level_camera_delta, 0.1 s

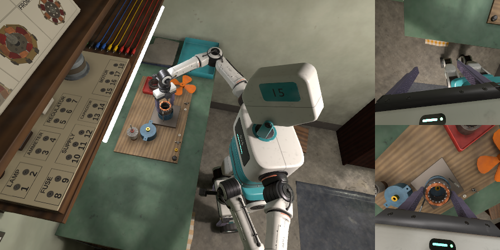R -67 1153 867, 0 100 0, 82 0 57, 88. L 190 1023 241, 0 100 0, -9 0 100, 128. Base. Camera 2103, 5 84 54, 100 -6 0

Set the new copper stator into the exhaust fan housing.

R501496499500500500490 L501500500500500500500 B500500500
